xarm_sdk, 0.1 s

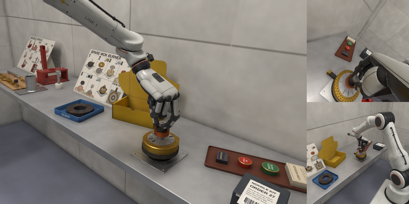R 619 -377 940, 1 -1 -100, 0 -100 1, 14, tips 12 51 175, 36 88 178, 9 84 177, -14 61 80, -31 59 72. Camera -4 -717 1285, 80 49 -36, 54 -84 7
arm.set_servo_cartesian([618.6, -377.3, 940.3, 179.3, -0.8, 0.2])
arm.set_gripper_position(86)
arm.move_thumb(12.5, 50.7, 174.9)
arm.move_index(36.1, 87.8, 178.2)
arm.move_middle(8.6, 83.7, 176.6)
arm.move_ring(-14.1, 60.9, 79.7)
arm.move_little(-31.0, 58.9, 72.2)

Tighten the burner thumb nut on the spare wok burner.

arm.set_servo_cartesian([620.5, -376.4, 941.6, 180.0, -0.6, -1.3])
arm.set_gripper_position(1)
arm.move_thumb(39.5, 90.7, 155.9)
arm.move_index(29.5, 63.7, 168.8)
arm.move_middle(8.0, 67.2, 168.7)
arm.move_ring(-14.3, 61.3, 79.4)
arm.move_little(-30.4, 58.5, 72.7)
